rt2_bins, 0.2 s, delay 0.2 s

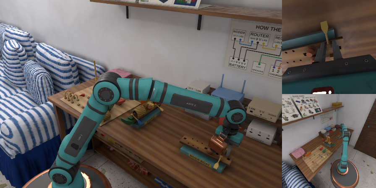R 559 -666 848, -3 0 -100, 6 -100 0, 20. Base. Camera -299 -938 1609, 63 61 -48, 69 -73 -1

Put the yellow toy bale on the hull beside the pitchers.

0 127 135 143 128 128 132 209 128 128 128
